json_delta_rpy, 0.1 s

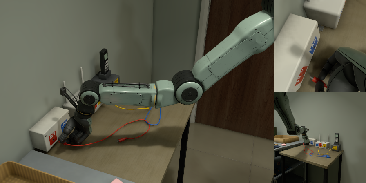R 745 347 815, 37 65 -66, 4 -72 -69, 0, tips 23 43 129, 25 66 132, 8 55 74, -13 53 66. Base. Camera 133 1035 1608, 34 -78 -53, -92 -40 0

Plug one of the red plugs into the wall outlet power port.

{"arm": {"position": {"x": 3.9, "y": 0.0, "z": 0.2}, "rotation": {"roll": 0.1, "pitch": 0.2, "yaw": 0.4}, "middle": {"middle_x": 0.0, "middle_y": -1.0, "middle_z": 1.0}, "ring": {"ring_x": 0.0, "ring_y": -1.0, "ring_z": 1.4}}}
